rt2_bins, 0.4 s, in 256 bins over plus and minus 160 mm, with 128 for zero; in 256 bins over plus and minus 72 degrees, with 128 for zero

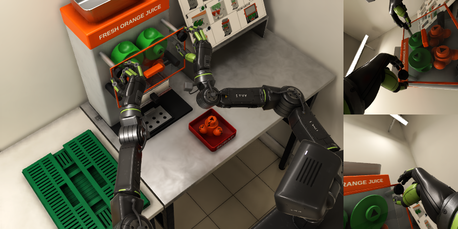R 686 -125 405, 100 0 1, -1 -64 77, 46, tips 15 16 125, 24 77 125, 6 77 125, -10 41 64, -21 39 59. L 685 130 406, 100 1 -1, -1 90 -44, 45, tips 15 -17 125, 24 -77 125, 6 -77 125, -10 -40 65, -21 -39 59. Base. Camera -80 509 1305, 48 -36 -80, -62 -78 -2

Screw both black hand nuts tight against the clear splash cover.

0 128 128 128 43 127 127 136 128 128 128 128 128 128 128 128 128 128 127 128 128 128 128 128 128 127 44 127 128 135 128 128 128 128 128 128 128 128 128 128 128 128 128 128 128 128 128 128
